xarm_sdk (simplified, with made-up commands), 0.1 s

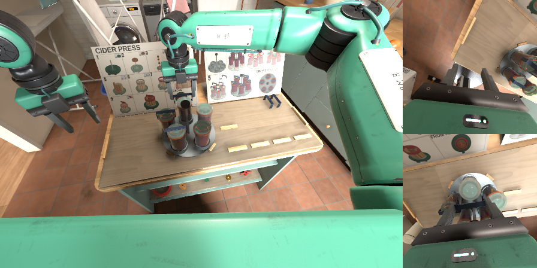R 586 61 182, 0 0 -100, 18 -98 0, 71. L 407 322 229, 0 0 -100, 50 -86 0, 57. Camera 129 1 540, 60 -1 -80, -2 -100 0
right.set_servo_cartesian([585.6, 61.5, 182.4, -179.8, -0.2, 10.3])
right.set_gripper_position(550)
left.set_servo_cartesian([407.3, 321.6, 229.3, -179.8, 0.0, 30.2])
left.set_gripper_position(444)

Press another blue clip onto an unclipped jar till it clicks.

right.set_servo_cartesian([585.7, 61.5, 180.1, -179.8, -0.3, 10.2])
right.set_gripper_position(351)
left.set_servo_cartesian([407.3, 321.8, 229.2, -179.9, 0.1, 30.2])
